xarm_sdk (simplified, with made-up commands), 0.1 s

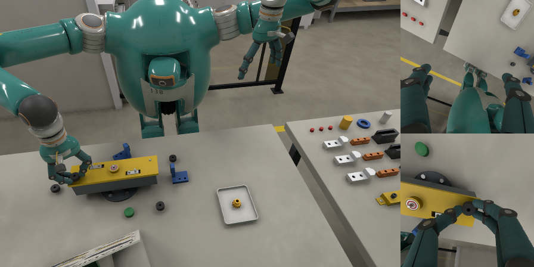R 452 -304 953, 0 0 -100, 26 -97 -1, 16, tips 0 -17 145, 12 17 146, -12 16 146. L 300 270 1152, 1 0 -100, 42 -91 1, 126, tips 0 75 145, 12 -74 147, -12 -74 147. Base. Camera 939 -50 1548, -69 15 -70, 20 98 2
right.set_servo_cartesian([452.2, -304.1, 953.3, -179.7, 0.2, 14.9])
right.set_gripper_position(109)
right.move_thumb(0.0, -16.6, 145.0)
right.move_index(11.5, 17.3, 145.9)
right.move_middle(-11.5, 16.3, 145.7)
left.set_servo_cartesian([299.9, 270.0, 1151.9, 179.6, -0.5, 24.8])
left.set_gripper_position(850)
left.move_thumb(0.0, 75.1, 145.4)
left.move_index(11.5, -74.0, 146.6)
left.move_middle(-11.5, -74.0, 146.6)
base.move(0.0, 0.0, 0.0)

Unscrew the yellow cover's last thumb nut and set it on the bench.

right.set_servo_cartesian([452.3, -304.1, 954.3, -180.1, -0.2, 43.4])
right.set_gripper_position(6)
right.move_thumb(0.0, -3.2, 139.7)
right.move_index(11.5, 6.0, 142.0)
right.move_middle(-11.5, 6.8, 142.7)
left.set_servo_cartesian([299.9, 270.3, 1151.9, 179.6, -0.5, 24.8])
